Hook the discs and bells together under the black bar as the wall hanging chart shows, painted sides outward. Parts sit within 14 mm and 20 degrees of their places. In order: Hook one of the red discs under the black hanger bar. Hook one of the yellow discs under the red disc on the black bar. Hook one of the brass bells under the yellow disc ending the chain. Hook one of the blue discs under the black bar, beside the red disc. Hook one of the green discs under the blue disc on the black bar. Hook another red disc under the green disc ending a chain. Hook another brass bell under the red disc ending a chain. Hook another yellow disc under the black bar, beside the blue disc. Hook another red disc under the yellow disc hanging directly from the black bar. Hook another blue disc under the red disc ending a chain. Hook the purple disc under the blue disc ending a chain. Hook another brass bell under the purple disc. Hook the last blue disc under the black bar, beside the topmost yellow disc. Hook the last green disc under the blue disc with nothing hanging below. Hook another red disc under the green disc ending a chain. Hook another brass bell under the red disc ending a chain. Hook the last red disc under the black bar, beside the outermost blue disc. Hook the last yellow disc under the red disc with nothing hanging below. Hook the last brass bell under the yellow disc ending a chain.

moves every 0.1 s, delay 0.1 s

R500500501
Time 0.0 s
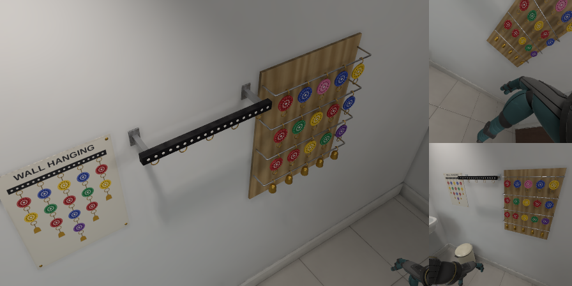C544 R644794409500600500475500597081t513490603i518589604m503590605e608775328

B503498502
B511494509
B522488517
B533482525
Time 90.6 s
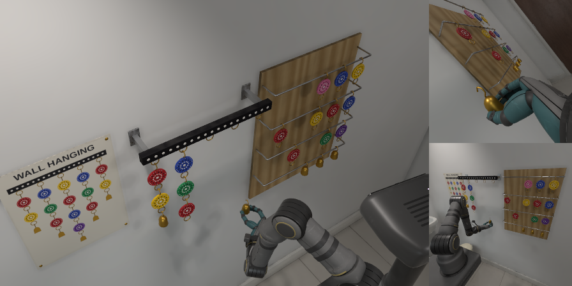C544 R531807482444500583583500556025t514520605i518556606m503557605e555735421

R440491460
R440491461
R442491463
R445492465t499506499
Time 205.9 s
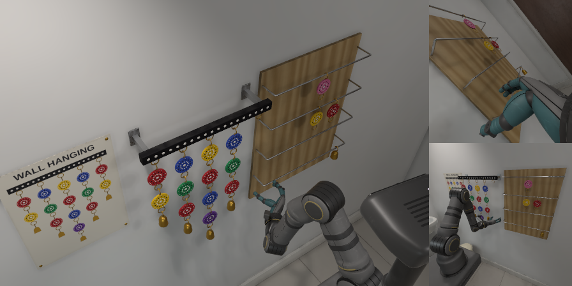C544 R551788496445500584584497555071t513497604i518581605m503581605e576719425

R553470534507500489500
R553471534507500488500
R553470534508500487500
R553470534509500487500
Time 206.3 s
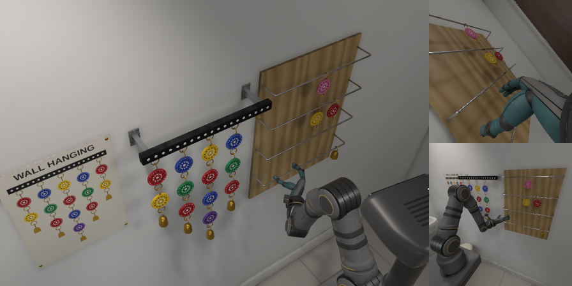C544 R570777509445500583582481554072t512497604i518581605m503581605e586714424

R553471534509500487500
R553471534509500486500
R553471534509500486500
R553470534509500486500
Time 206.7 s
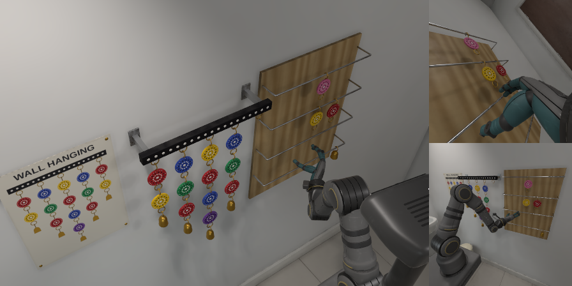C544 R585769519445500583578465552072t512497604i518581605m503581605e591714426

R552471535508500487500
R550471537508500488500
R543474538507500489500
R536476538507500489500
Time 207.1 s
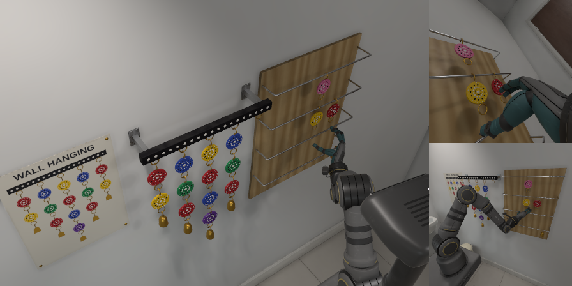C544 R605758533444500583570447547072t512497604i518581605m503581605e597718433

R527480535506500491500
R520484530505500493500e503516519
R513488523
R507492516502501498500
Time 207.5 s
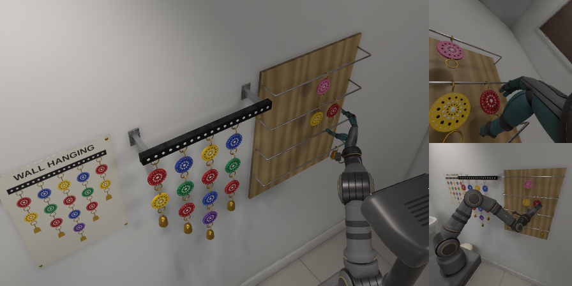C544 R614751544444500583564437544072t512497604i518581605m503581605e599723439

R504495509
R502498504
hold
hold
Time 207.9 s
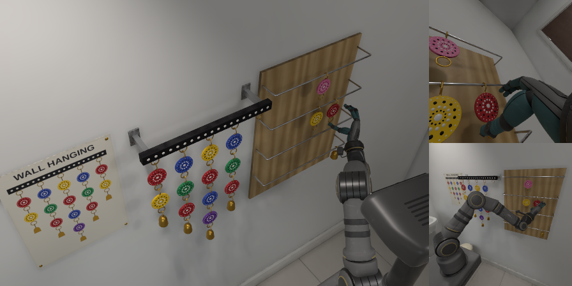C544 R615750547444500583564435542072t512497604i518581605m503581605e599724441

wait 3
R499500500
hold
hold
R496500505
R493499510
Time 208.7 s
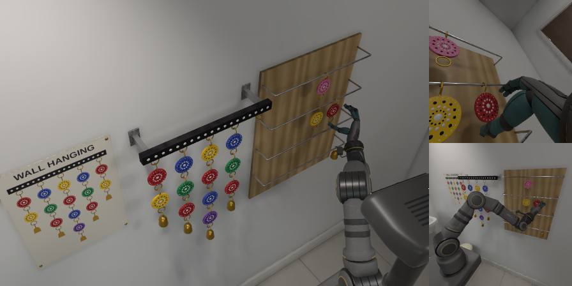C544 R615750547445500583564435542072t512497604i518581605m503581605e599724441

R488499516
R486499520
R485499521
R486499520
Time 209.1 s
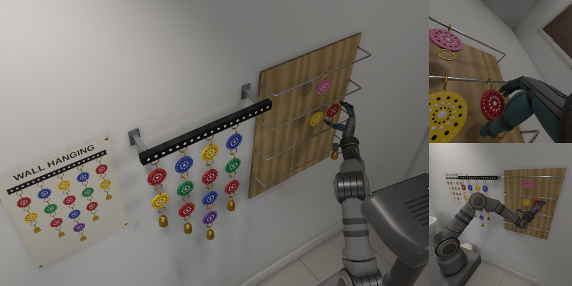C544 R611750552445500583564436542072t512497604i518581605m503581605e598726442

R489499516
R492500512
hold
R498500503
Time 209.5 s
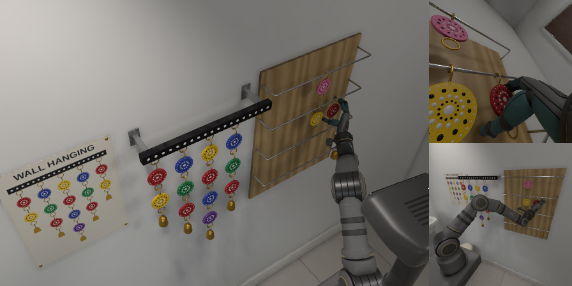C544 R608750558445500583564435542072t512497604i518581605m503581605e597729445

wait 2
R500499501t500504500i500496500m501496500
R501499501t500510500i500491500m501491500
Rt500513500i500487500m500487500
R501499500t500513500i500487500m500488500
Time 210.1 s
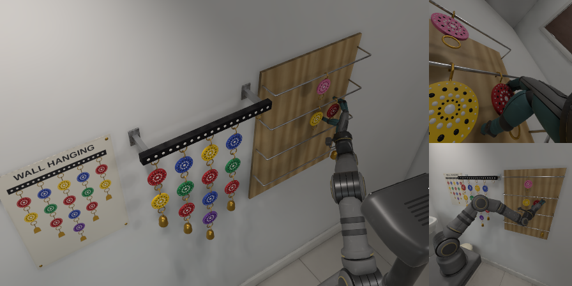C544 R607749558445500583564435542060t513503604i518575605m504576605e597730445

R501495499t500512500i500487500m500488500
R501491498t500511500i500488500m500488500
R504490493t500498500i500499500m500489500
R509492487t501500500i500499500m500500501
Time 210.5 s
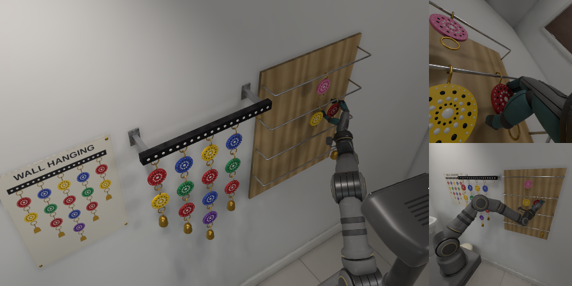C544 R608748558445500583564435542036t512513604i518563605m504560605e597728444

R515495477t501503500i499498500m500504500
R519498469t501505500
R517497460t500506500i500496500m500501500
R510495454
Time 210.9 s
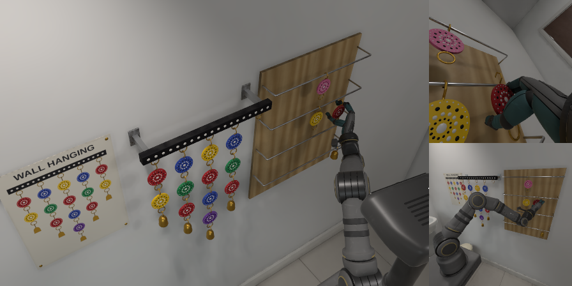C544 R613746550445500583564436542039t513512604i518564606m503562605e599723439

R489491453
R467487456
R450484459
R442483461
